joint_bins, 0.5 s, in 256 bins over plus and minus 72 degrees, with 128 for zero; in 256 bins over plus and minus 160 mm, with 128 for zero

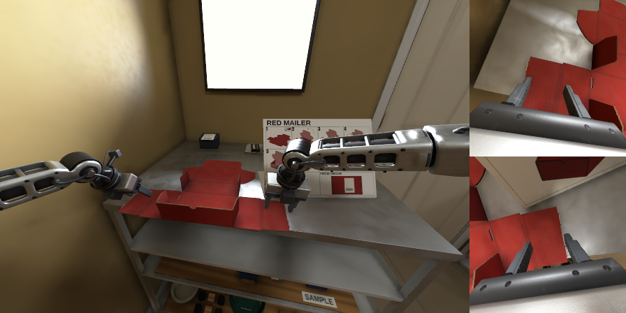R joints 110 35 -117 99 -88 64 72, 509 -151 900, 25 3 -97, -16 -98 -7, 64. L joints 88 62 -93 91 -101 51 25, 584 323 902, 56 -15 -82, -16 -98 7, 64. Torso joints 350. Base. Camera 132 -2 1255, 90 -2 -43, -3 -100 0

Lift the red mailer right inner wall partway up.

124 127 126 128 124 124 130 167 124 128 127 127 125 123 129 251 128 128 128 128
